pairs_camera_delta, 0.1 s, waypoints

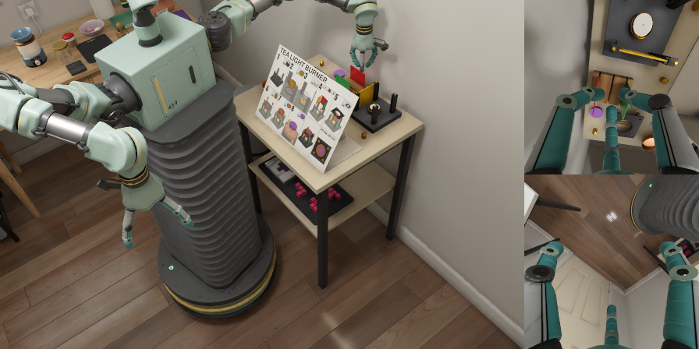R -248 105 1066, 10 65 75, 65 -61 45, 142, tips 0 -82 147, 71 41 147, -71 41 147. L 386 -420 1757, 12 65 75, -24 75 -62, 24, tips 0 20 147, 17 -10 146, -17 -10 146. Base. Camera 1235, -10 -65 -75

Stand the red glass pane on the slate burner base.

R: position x=+0 y=+0 z=+0 rotation rx=+0.0 ry=+0.1 rz=+0.0 | L: position x=+1 y=-33 z=+31 rotation rx=+4.2 ry=+18.6 rz=+20.9 grip=-1 thumb thumb_x=+0 thumb_y=+0 thumb_z=+0 index index_x=+0 index_y=+0 index_z=+0 middle middle_x=+0 middle_y=+0 middle_z=+0 | base forward=-1 left=+0 turn_left=-0.1
